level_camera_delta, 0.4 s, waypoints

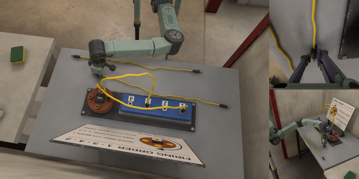R -210 901 456, -15 99 4, -27 0 -96, 15. Base. Camera 922, -2 93 38, 100 2 0

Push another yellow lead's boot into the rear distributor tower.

R495458496498501497485 B500500500
